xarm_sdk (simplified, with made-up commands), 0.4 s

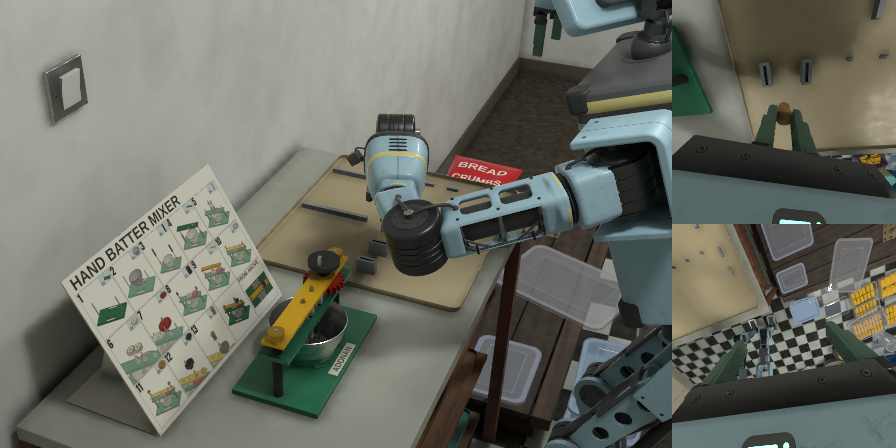R 383 -347 346, 0 0 -100, 0 -100 0, 110. L 488 180 110, 0 0 -100, -16 -99 0, 20. Base. Camera -191 1535 1067, 43 -73 -53, -86 -52 1
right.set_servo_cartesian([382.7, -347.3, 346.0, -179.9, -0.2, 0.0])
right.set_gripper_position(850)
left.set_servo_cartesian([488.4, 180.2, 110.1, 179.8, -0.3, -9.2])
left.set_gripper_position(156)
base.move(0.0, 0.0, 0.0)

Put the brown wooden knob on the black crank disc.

right.set_servo_cartesian([382.7, -347.1, 346.0, -180.0, -0.1, 0.0])
left.set_servo_cartesian([490.1, 281.6, 175.8, 179.7, -0.5, -2.6])
left.set_gripper_position(80)
